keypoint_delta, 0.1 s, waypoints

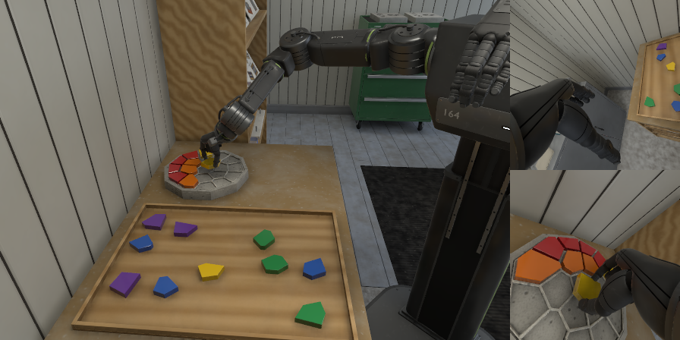R -141 512 928, -8 99 8, -70 -11 71, 21, tips 14 16 105, 13 61 105, 6 37 53, -8 36 47, -18 35 43. L 289 147 456, 0 100 0, 76 0 65, 81, tips 13 10 103, 18 -89 104, 3 -90 105, -11 -90 102, -24 -88 86. Base. Camera 586, -1 51 86, 100 1 0

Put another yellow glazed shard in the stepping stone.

R494501513490499512517502494t501514498i501487498m500500500r500500500l501499501 L501500500499501501499501501 B500500500
